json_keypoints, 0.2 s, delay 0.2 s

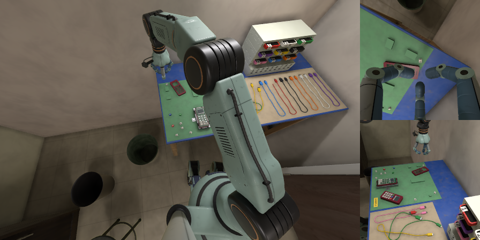R 545 332 101, 0 0 -100, 98 22 0, 23, tips 0 -20 133, 17 10 133, -17 10 133. Base. Camera 35 213 619, 41 2 -91, 5 -100 0
{"arm": {"points": [545.3, 331.8, 220.8, 524.3, 327.5, 100.7, 566.6, 336.8, 100.8], "thumb": [0.0, -19.9, 132.8], "index": [16.9, 9.9, 132.6], "middle": [-16.8, 9.8, 133.0]}, "base": [0.0, 0.0, 0.000]}

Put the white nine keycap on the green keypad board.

{"arm": {"points": [546.5, 331.1, 211.3, 525.0, 329.1, 91.3, 568.3, 333.6, 91.4], "thumb": [0.0, -19.8, 132.8], "index": [17.0, 10.1, 132.6], "middle": [-17.3, 10.4, 133.1]}, "base": [-0.1, 0.0, 0.000]}
